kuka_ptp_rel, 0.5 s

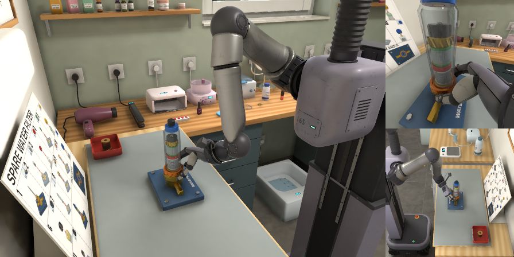R joints 128 -4 26 126 71 73 50, 456 -127 68, 74 -2 -68, -3 -100 0, 49, tips 12 8 104, 20 70 105, 5 69 105, -8 36 47. Torso joints 791. Base. Camera 653 501 533, -33 -83 -45, -93 37 -1

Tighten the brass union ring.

PTP_REL {A1 -0.04, A2 -0.15, A3 0.06, A4 0.01, A5 0.41, A6 -0.06, A7 -0.04}
GRIP(34.4)
SET_thumb({thumb_x -0.2, thumb_y -7.6, thumb_z 4.8})
SET_index({index_x 0.4, index_y 3.4, index_z 1.8})
SET_middle({middle_x -0.1, middle_y 3.2, middle_z 2.0})
